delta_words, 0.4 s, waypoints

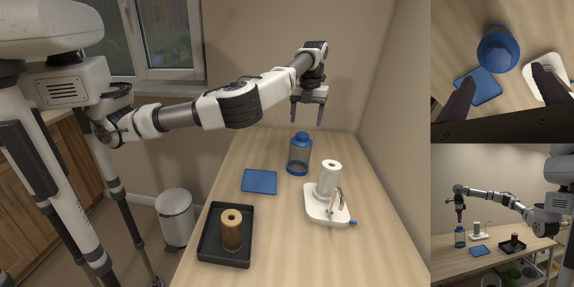R 301 333 702, 3 100 -3, 85 -3 -53, 75. Base. Camera 555, -3 50 86, 100 6 0

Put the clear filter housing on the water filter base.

R left 2 away 10 tipaway 2 ccw 8 tipleft 1 B500500500
